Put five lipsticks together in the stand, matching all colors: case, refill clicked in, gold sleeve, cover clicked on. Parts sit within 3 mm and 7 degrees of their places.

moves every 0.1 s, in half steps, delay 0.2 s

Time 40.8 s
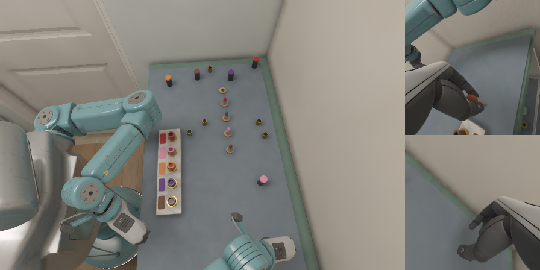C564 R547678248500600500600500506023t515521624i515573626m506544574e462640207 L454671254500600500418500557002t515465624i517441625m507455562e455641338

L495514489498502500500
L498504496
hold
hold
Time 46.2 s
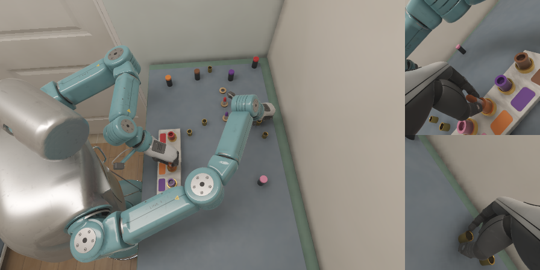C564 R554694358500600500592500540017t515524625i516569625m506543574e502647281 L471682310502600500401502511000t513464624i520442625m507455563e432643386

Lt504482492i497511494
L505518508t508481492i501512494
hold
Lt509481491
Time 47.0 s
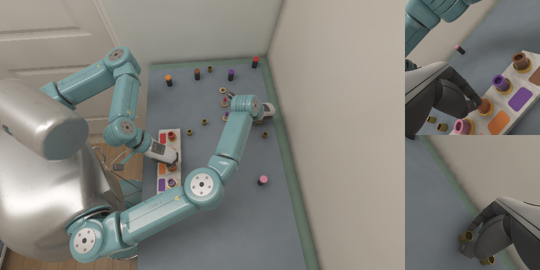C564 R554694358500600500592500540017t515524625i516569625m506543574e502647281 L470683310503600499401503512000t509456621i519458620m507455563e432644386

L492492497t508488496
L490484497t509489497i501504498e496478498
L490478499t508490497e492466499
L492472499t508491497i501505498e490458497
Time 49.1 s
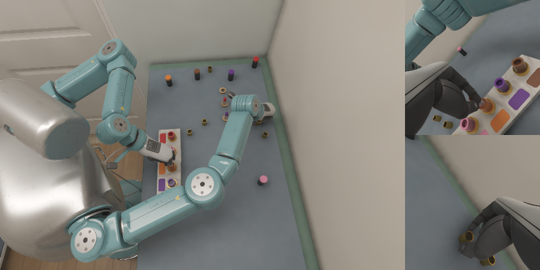C564 R554694358500600500592500540017t515524625i516569625m506543574e502647281 L468678309502600500401502511000t511459622i519449625m507456567e431635385

Lt501502501i500500501
Lt501501501
Lt501500501i499502500
Lt501499501
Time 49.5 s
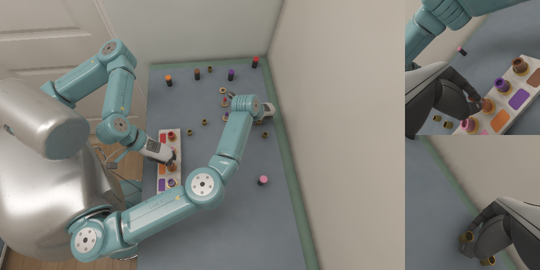C564 R554694358500600500592500540017t515524625i516569625m506543574e502647281 L468678309502600500401502511000t513462623i519447626m507457574e431635385

Lt501498501
Lt501497500
Lt501497500i499502499
L500498500t502498499i500505498
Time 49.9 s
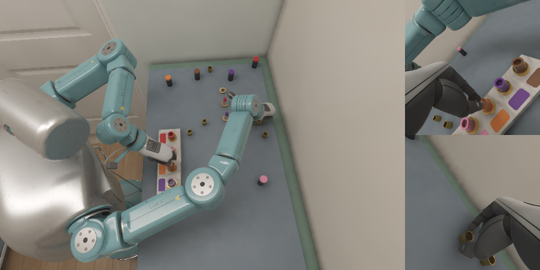C564 R554694358500600500592500540017t515524625i516569625m506543574e502647281 L468678309502600500401502511000t514461624i518448626m507457574e431635385

L498490498i500503499
L498482496t501500500i499499500
L500474498t501506500i499491500
L502472502t500512500i498485500
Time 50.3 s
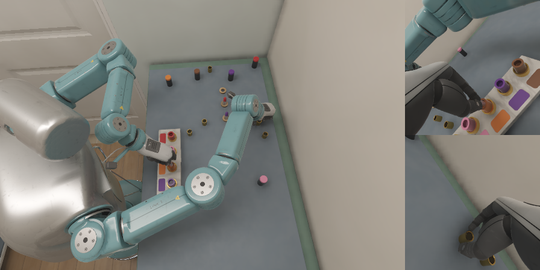C564 R554694358500600500592500540017t515524625i516569625m506543574e502647281 L468676309502600500401502511000t514461624i517448626m507457574e430634384

L509478505t501516500i499482500
L513486507t500512500i499487500
L515494506
L513498505
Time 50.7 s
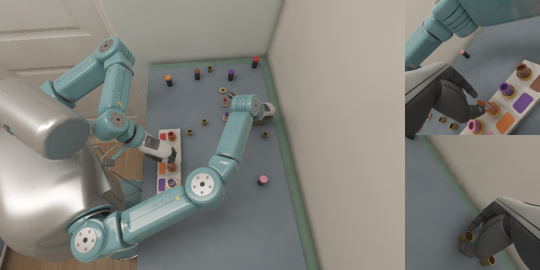C564 R554694358500600500592500540017t515524625i516569625m506543574e502647281 L469671309501600500401501511012t515473624i515433626m507457574e430633384

L508500503
hold
hold
hold
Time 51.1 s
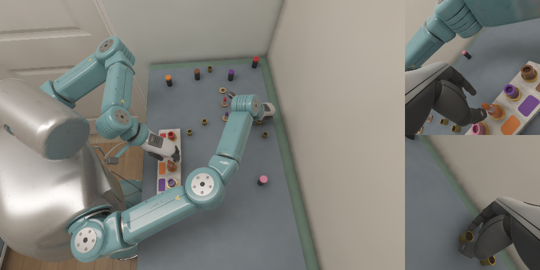C564 R555694358500600500592500540017t515524625i516569625m506543574e502647281 L471671310501600500401501511019t515477624i515429625m507457574e430633385

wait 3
L498510500
L498522500
L500534500
L500538500t500497500i500503500
L500534500
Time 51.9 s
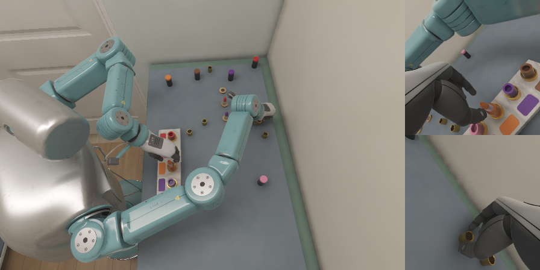C564 R554694358500600500592500540017t515524625i516569625m506543574e502647281 L471674310502600500401502511019t515477624i515429625m507457574e430635385

L500528500t501492499i501508499m500500498
L500518500t500499500i500501500m499500500
L500510500t500494499i500506499m500500499
L500506500t499501500i499499500m500500501
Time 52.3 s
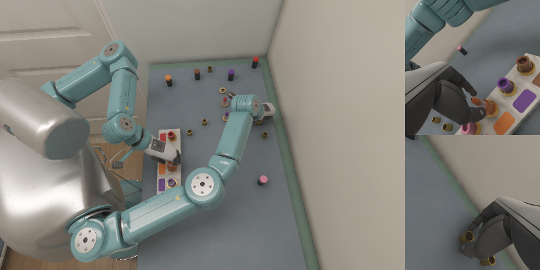C564 R554694358500600500592500540017t515524625i516569625m506543574e502647281 L471680310501600500401501511014t515474624i515433625m507457574e431638385

hold
hold
Lt500499501i500502501
Lt500497500i500504500
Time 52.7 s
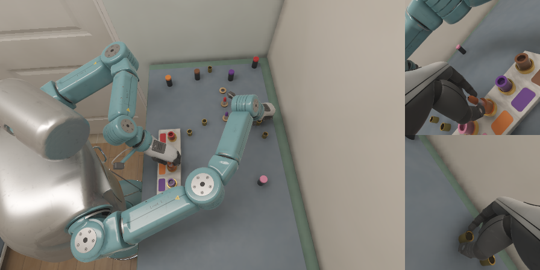C564 R555694358500600500592500540017t515524625i516569625m506543574e502647281 L471682310502600500401502511011t515472624i515434625m507457574e431639386

Lt500496500i500505500
Lt500495500i501506500
hold
Lt500496500i501505500
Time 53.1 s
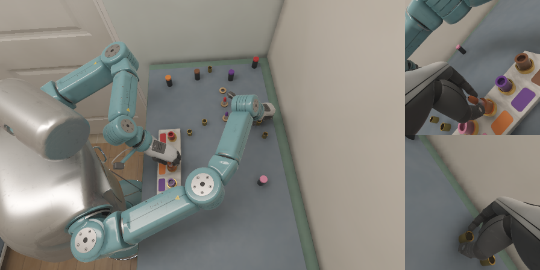C564 R555694358500600500592500540017t515524625i516569625m506543574e502647281 L471681310502600500401502511007t515469624i515438625m507457574e431639386

Lt500499500i500502500
Lt501494498i501507497m500500499
L500502500t501488496i502513495m500500497
Lt502484495i503515494
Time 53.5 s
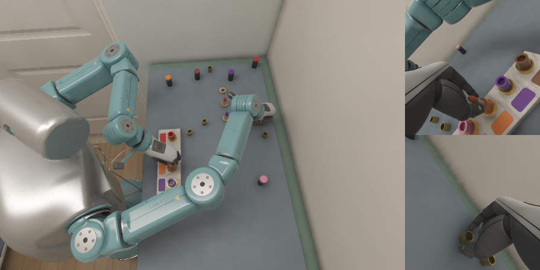C564 R554694358500600500592500540017t515524625i516569625m506543574e502647281 L471681310502600500401502511004t515468625i516441626m506457574e431639386

Li502514495m500500497
Lm500500497
Li502515495m500500497
Lm500500497
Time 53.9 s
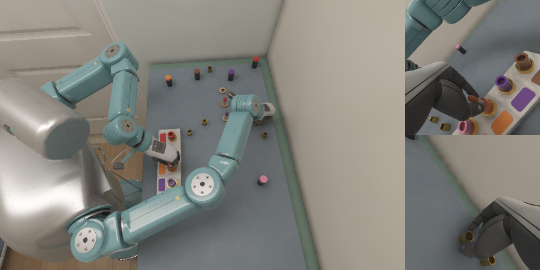C564 R554694358500600500592500540017t515524625i516569625m506543574e502647281 L471682310502600500401502511001t515466624i516442625m507457571e431639386

hold
Lm500500497
hold
L500502500
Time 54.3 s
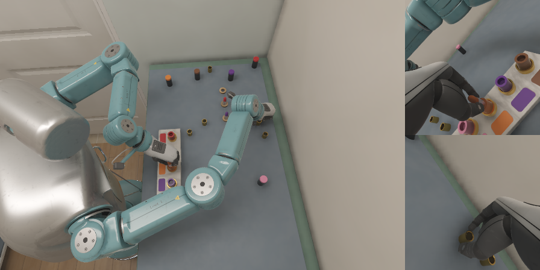C564 R554694358500600500592500540017t515524625i516569625m506543574e502647281 L471682310502600500401502511001t515466624i517442626m507456567e431639386

L500506500t502485495m500500497
hold
L500508500
Lm500499499
hold
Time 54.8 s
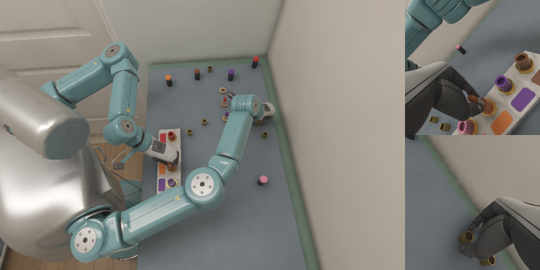C564 R554694358500600500592500540017t515524625i516569625m506543574e502647281 L471682310502600500401502511001t515466624i517442626m507456564e431639386

hold
L500510502t503479492i503521491
L500512502t503477491i503522490
L500514500
L500516500i503523490
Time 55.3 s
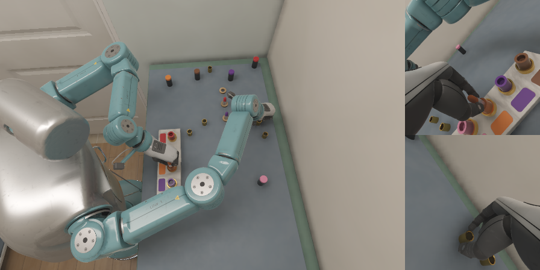C564 R554694358500600500592500540017t515524625i516569625m506543574e502647281 L471682310502600500401502511002t515466624i517443626m507455563e431639386

Li502523489
hold
Lt504477491
Lt505477491i503522490
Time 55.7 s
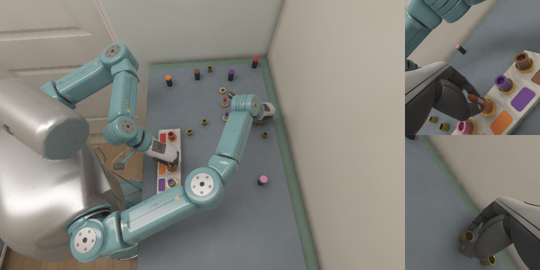C564 R554694358500600500592500540017t515524625i516569625m506543574e502647281 L471682310502600500401502511001t515465624i518443625m507455563e431640386

Rt500504500i499497500 Lt505478492i503520491
Rt500507500i499495500 L500506502t506480492i503519492
R502502500i500495500 L500500500t504486495i501514495
Rt500506500i500494500 L500500500t500495499i499506498
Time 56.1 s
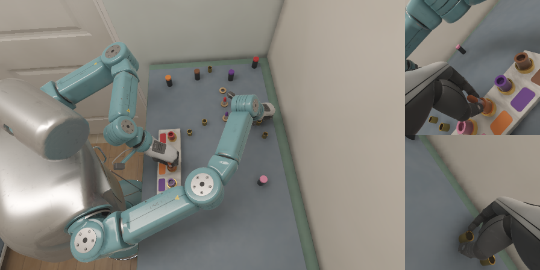C564 R554694358500600500592500540017t515525625i515569626m506543574e502647281 L471682310502600500401502511001t514466624i518443625m507455563e431640386

R500502500t500505500i501494500 L500500500t499500500i499500500
Rt500505500i501494500 L500500500t499501500i499499500
R500498500t500506498i501494498m500500499 L500496500t499501500i499498500
R500476500t501512496i502489496m500500497 L500476500t499502499i499498499e496482498
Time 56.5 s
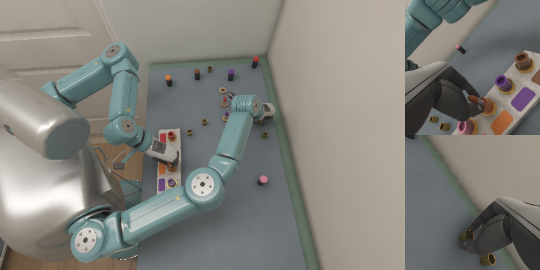C564 R555694358500600500592500540007t515531625i515563626m506543574e502647281 L471682310502600500401502511003t515467624i518442626m507455563e431639386

R500448500t501517494i502485494 L500454502t500505499i499494499m500500502e492468497
R498420500m500500497 L503450510t501510500i499489500m500502504
R500404500i502484495m500500497 L513460523t501508500m500501507
R502404500m500500497 L530474549t501505501
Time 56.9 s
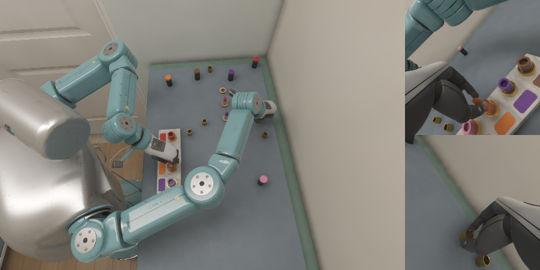C564 R554687358500600500592500540005t515533624i515562625m506544572e500642282 L471676311502600500401502511009t514471623i517437625m507456564e430635386

R500416500m500500497 L542484572i499498500m500500506
R500446500 L552492585m500500505
R500476500i503484494m500500497 L560496588
R502494500 L568500585
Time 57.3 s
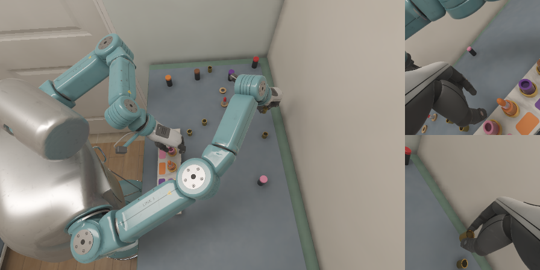C564 R555670358500600500592500540005t515533624i515562626m507544569e497636285 L476671320501600500401501511019t515477624i516429626m507457570e427635391

L573502580
Rm500500497 L580506572e500512504
L587510561500500500500
L593514542
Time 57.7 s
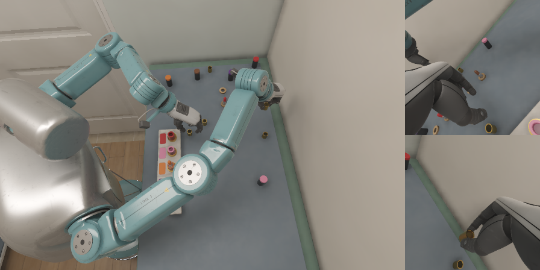C564 R555666358500600500592500540005t515533624i516561625m507544566e496634286 L490670338501600500401501511019t515477625i515429625m507457574e423640398

Rt502516495m500501498 L597518525502500500500
L595526506502500500500
L585534491500500500500e542496427
L559538485e528488445
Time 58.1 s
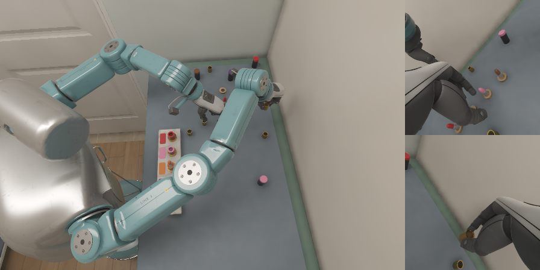C564 R555666358500600500592500540005t515533625i516561625m507544563e496634286 L512674348500600500401500512019t515477625i515429625m507457574e431644388

L533534488e513494470
L513522492
hold
hold
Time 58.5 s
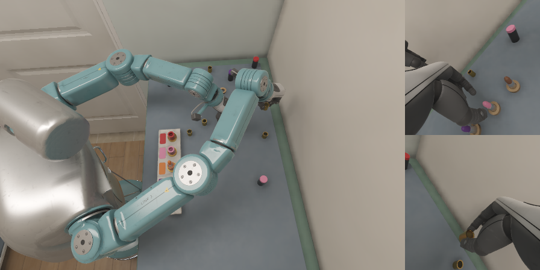C564 R555666358500600500592500540006t516533625i516561625m507545562e496634286 L523681346500600500401500512019t515477625i515429625m507457574e434643380

hold
L498510498
L498520498
L500530500
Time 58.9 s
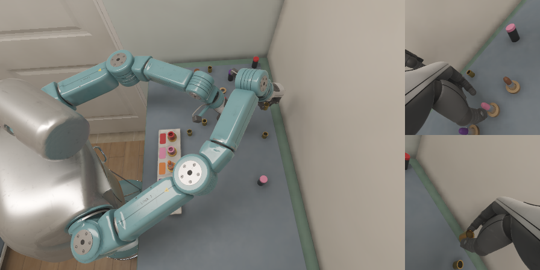C564 R555666358500600500592500540006t516533625i516561625m507545562e496634286 L523681346500600500401500512019t515477625i515429625m507457574e434643381

L500534500t500496500i500503500
L500532500
L500526500t500492498i501508498m500500499
L500520500t500499500i500501500m499500500
